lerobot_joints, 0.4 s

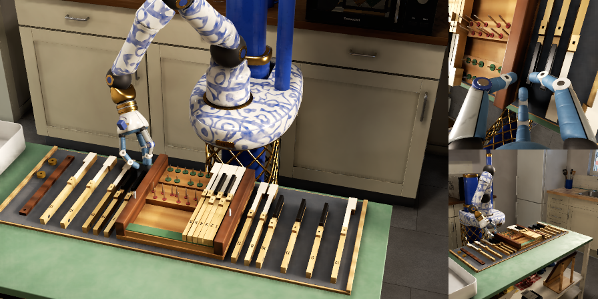R joints 17 37 -36 128 76 59 -2, 400 -161 75, 42 41 -81, -23 -82 -53, 25, tips 0 -20 146, 17 10 147, -18 10 147. Torso joints 520. Base. Camera 1909 507 1197, -80 -23 -55, -27 96 1
{"j1.pos": 17.0, "j2.pos": 37.1, "j3.pos": -35.9, "j4.pos": 128.3, "j5.pos": 76.2, "j6.pos": 59.1, "j7.pos": -1.8, "grip.pos": 17, "thumb_x.pos": 0.0, "thumb_y.pos": -20.5, "thumb_z.pos": 146.4, "index_x.pos": 17.3, "index_y.pos": 10.3, "index_z.pos": 146.7, "middle_x.pos": -17.6, "middle_y.pos": 10.2, "middle_z.pos": 146.8, "t1.pos": 520.2, "forward.pos": 0.0, "left.pos": 0.0, "turn_left.pos": 0.0}

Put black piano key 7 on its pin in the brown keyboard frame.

{"j1.pos": 18.3, "j2.pos": 39.9, "j3.pos": -34.4, "j4.pos": 128.1, "j5.pos": 78.7, "j6.pos": 58.8, "j7.pos": -4.7, "grip.pos": 18, "thumb_x.pos": 0.0, "thumb_y.pos": -20.9, "thumb_z.pos": 147.1, "index_x.pos": 17.3, "index_y.pos": 10.5, "index_z.pos": 146.8, "middle_x.pos": -18.0, "middle_y.pos": 10.3, "middle_z.pos": 146.9, "t1.pos": 520.2, "forward.pos": 0.1, "left.pos": 0.0, "turn_left.pos": 0.0}
